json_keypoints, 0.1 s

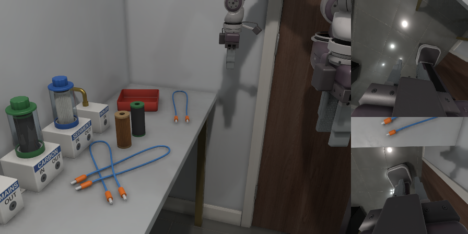R 375 -293 1023, -1 -1 -100, -15 -99 1, 28. L 327 411 1120, 1 0 -100, 0 -100 0, 40. Base. Camera 600 887 1382, -1 -90 -44, -100 1 0
{"right": {"points": [377.0, -292.3, 1143.4, 379.0, -269.5, 1023.2, 371.9, -317.0, 1023.7]}, "left": {"points": [326.7, 410.7, 1240.0, 327.4, 380.9, 1120.0, 327.4, 441.1, 1120.1]}, "base": [0.0, 0.0, 0.000]}

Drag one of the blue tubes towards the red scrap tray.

{"right": {"points": [397.9, -242.4, 1115.7, 401.8, -218.8, 995.7, 392.7, -265.9, 995.7]}, "left": {"points": [324.0, 408.2, 1229.1, 324.6, 378.3, 1109.1, 324.7, 438.5, 1109.2]}}
